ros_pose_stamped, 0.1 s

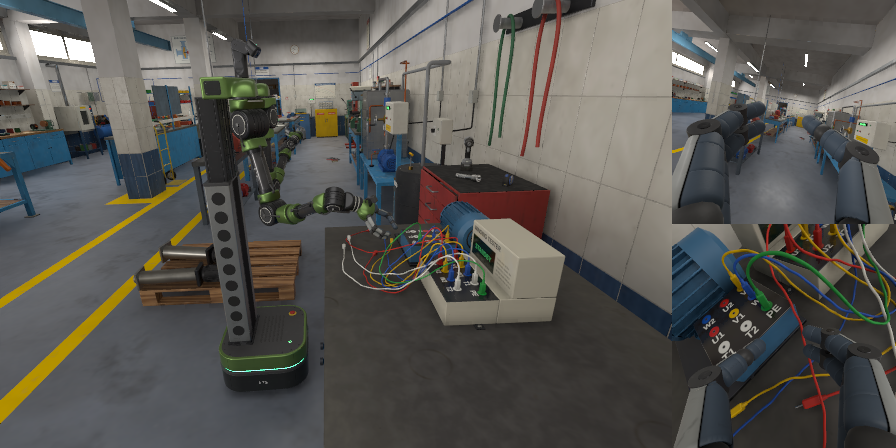R 601 -538 1052, 68 -45 -58, -66 -72 -23, 40, tips 0 -29 145, 12 28 146, -12 29 147. L 206 691 1328, -18 89 42, 98 15 11, 40, tips 0 29 146, 12 -28 147, -12 -28 146. Base. Camera 336 -1722 1531, 5 94 -35, 100 -7 -3
right_pose: {position: {x: 0.6009, y: -0.5382, z: 1.0518}, orientation: {x: 0.807, y: -0.370, z: 0.455, w: 0.068}}
right_gripper: {position: 0.0404}
right_thumb: {thumb_x: 0.0000, thumb_y: -0.0291, thumb_z: 0.1453}
right_index: {index_x: 0.0115, index_y: 0.0283, index_z: 0.1465}
right_middle: {middle_x: -0.0115, middle_y: 0.0286, middle_z: 0.1466}
left_pose: {position: {x: 0.2055, y: 0.6907, z: 1.3284}, orientation: {x: -0.316, y: -0.437, z: -0.571, w: 0.619}}
left_gripper: {position: 0.0402}
left_thumb: {thumb_x: 0.0000, thumb_y: 0.0290, thumb_z: 0.1457}
left_index: {index_x: 0.0115, index_y: -0.0284, index_z: 0.1467}
left_middle: {middle_x: -0.0115, middle_y: -0.0281, middle_z: 0.1462}
base: {forward: 0.0000, left: 0.0000, turn_left: 0.000}

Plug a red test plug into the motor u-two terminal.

right_pose: {position: {x: 0.5656, y: -0.5421, z: 1.0478}, orientation: {x: 0.796, y: -0.512, z: 0.322, w: 0.017}}
right_gripper: {position: 0.0401}
right_thumb: {thumb_x: 0.0000, thumb_y: -0.0293, thumb_z: 0.1454}
right_index: {index_x: 0.0115, index_y: 0.0282, index_z: 0.1465}
right_middle: {middle_x: -0.0115, middle_y: 0.0284, middle_z: 0.1467}
left_pose: {position: {x: 0.2054, y: 0.6907, z: 1.3285}, orientation: {x: -0.316, y: -0.437, z: -0.571, w: 0.619}}
left_gripper: {position: 0.0399}
left_thumb: {thumb_x: 0.0000, thumb_y: 0.0293, thumb_z: 0.1454}
left_index: {index_x: 0.0115, index_y: -0.0283, index_z: 0.1466}
left_middle: {middle_x: -0.0115, middle_y: -0.0286, middle_z: 0.1464}
base: {forward: 0.0000, left: -0.0001, turn_left: 0.000}
